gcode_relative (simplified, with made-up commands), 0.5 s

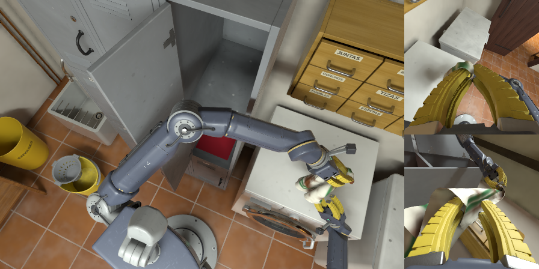R 577 -400 1132, 9 68 73, -2 -73 68, 34. L 580 -372 1359, 24 -78 -58, -75 -53 40, 0. Camera 131 -128 2229, 31 25 -92, 60 -80 -1

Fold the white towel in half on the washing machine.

T1 G91 G1 X0.0 Y0.0 Z0.0 A0.0 B0.0 C0.0 S32.6
T2 G91 G1 X0.0 Y0.0 Z0.0 A0.0 B0.0 C0.0 S0.2
